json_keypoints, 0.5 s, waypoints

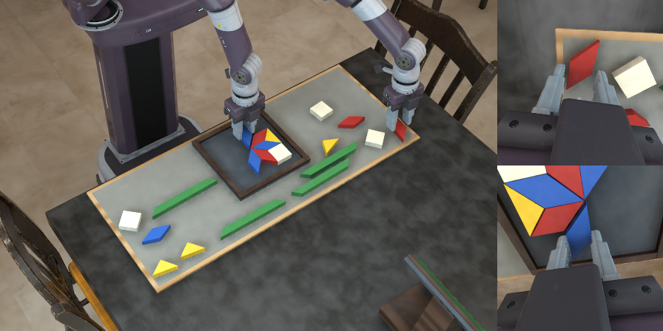R 418 18 45, 0 0 -100, 1 -100 0, 30. L 619 383 39, 11 -1 -99, -13 -99 -1, 41. Base. Camera 1433 -733 1488, -50 38 -78, 58 82 3
{"right": {"points": [417.3, 17.7, 165.4, 417.4, 43.2, 45.4, 418.0, -7.1, 45.3]}, "left": {"points": [605.0, 383.6, 158.4, 614.8, 352.5, 39.0, 622.6, 412.5, 39.3]}, "base": [0.0, 0.0, 0.000]}

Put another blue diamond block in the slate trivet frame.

{"right": {"points": [419.5, 20.0, 161.4, 419.8, 53.1, 41.5, 420.5, -12.2, 41.3]}, "left": {"points": [604.4, 383.1, 153.6, 615.8, 361.3, 34.2, 621.3, 404.4, 34.7]}}
